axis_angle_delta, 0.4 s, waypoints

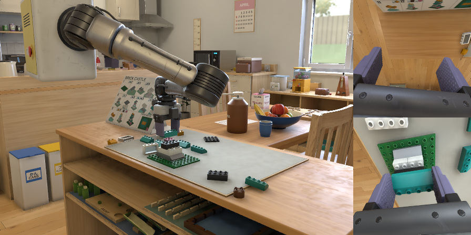R 356 -120 109, 0 0 -100, 98 19 0, 62. L 372 525 334, 0 0 -100, 0 -100 0, 94. Base. Camera -235 -1213 413, 49 85 -20, 87 -50 -1

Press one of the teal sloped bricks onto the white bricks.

right position: -1.1 1.0 -1.0; rotation: 0.28 0.43 -0.86 0.6; gripper: 5.0
left position: 0.0 0.0 0.0
base: 0.0 0.0 0.0
